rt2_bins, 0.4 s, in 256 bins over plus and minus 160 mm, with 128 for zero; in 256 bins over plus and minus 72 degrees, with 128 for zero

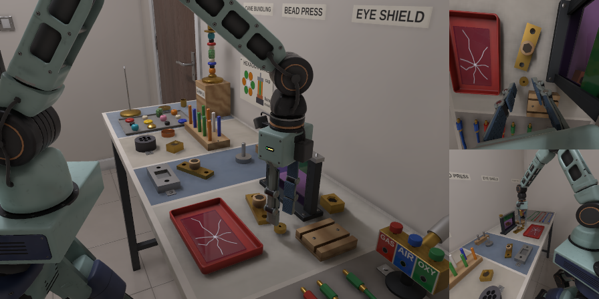R 521 -4 57, 0 0 -100, 72 70 0, 42. Base. Camera 399 -592 461, 1 91 -41, 100 -2 -1

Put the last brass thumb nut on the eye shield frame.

0 129 127 109 128 128 128 178 128 128 128
